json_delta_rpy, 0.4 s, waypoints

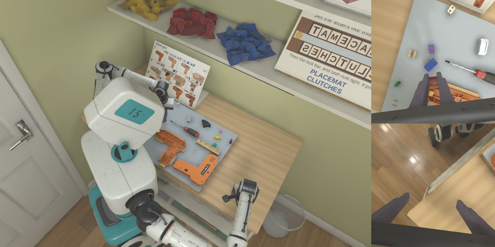R 439 -331 87, 0 0 -100, 42 91 0, 128. L 397 328 80, 0 1 -100, 81 -59 -1, 21. Base. Camera -38 -570 1342, 34 51 -79, 86 -51 4

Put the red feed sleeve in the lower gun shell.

{"right": {"position": {"x": 0.3, "y": -0.4, "z": -0.1}}, "left": {"position": {"x": -11.0, "y": -94.2, "z": -1.9}, "rotation": {"roll": -0.5, "pitch": 0.2, "yaw": -25.6}, "grip": 0.13}, "base": {"forward": -0.1, "left": 0.0, "turn_left": 0.0}}
